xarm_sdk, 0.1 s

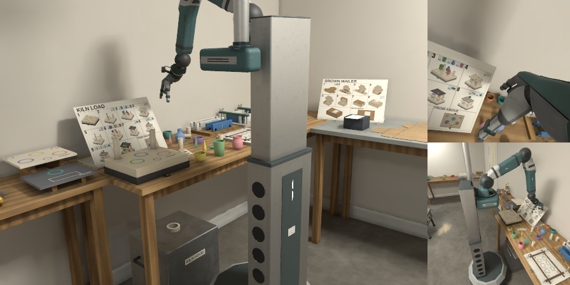R 621 10 1068, 12 21 -97, 95 -31 5, 68, tips 15 -9 124, 15 103 124, 6 43 75. Base. Camera -928 1136 1326, 70 -66 -25, -69 -72 -3
arm.set_servo_cartesian([620.9, 9.5, 1068.1, 177.0, -13.6, 72.7])
arm.set_gripper_position(601)
arm.move_thumb(14.7, -9.4, 123.8)
arm.move_index(14.9, 103.4, 124.4)
arm.move_middle(5.8, 43.5, 74.7)
base.move(0.0, 0.0, 0.0)

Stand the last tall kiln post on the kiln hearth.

arm.set_servo_cartesian([648.4, -30.3, 1089.2, 177.1, -16.8, 65.1])
arm.move_thumb(14.6, -9.5, 124.2)
arm.move_index(14.8, 103.5, 124.7)
arm.move_middle(5.8, 43.5, 74.6)
